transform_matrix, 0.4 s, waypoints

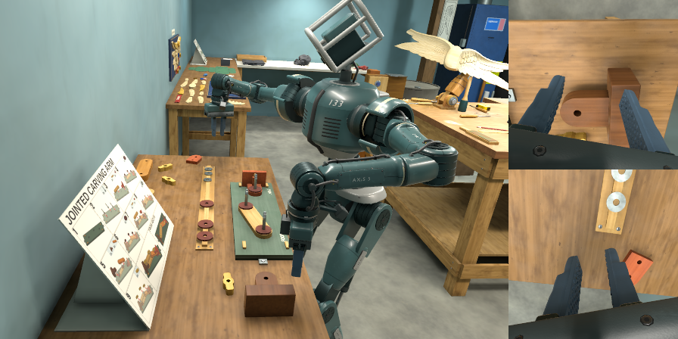R 274 -420 161, 2 -1 -100, 99 -14 2, 25. L 507 372 106, -1 0 -100, 68 74 0, 57. Base. Camera 1030 909 631, -54 -75 -38, -83 56 6
right matrix: 0.138 0.990 0.021 0.274 0.990 -0.137 -0.006 -0.420 -0.003 0.022 -1.000 0.161; gripper: 0.025
left matrix: -0.736 0.677 -0.008 0.507 0.677 0.736 0.001 0.372 0.006 -0.005 -1.000 0.106; gripper: 0.057
base: 0.000 0.000 0.000

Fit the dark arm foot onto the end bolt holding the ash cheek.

right matrix: 0.138 0.990 0.020 0.274 0.990 -0.138 -0.006 -0.419 -0.003 0.021 -1.000 0.161
left matrix: -0.874 0.486 0.002 0.552 0.486 0.874 0.003 0.392 0.000 0.003 -1.000 0.096
